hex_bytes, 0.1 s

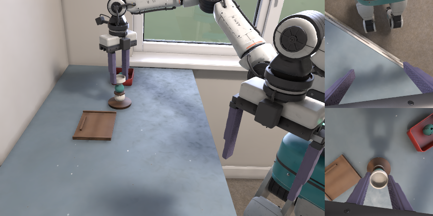R -134 445 946, 0 100 1, 68 0 73, 45. L 203 361 394, 0 100 0, 68 0 -73, 128. Base. Camera 555, 3 51 86, 100 -6 0

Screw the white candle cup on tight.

80A80980080F7EDA2FBA6800800800800800800000800800800
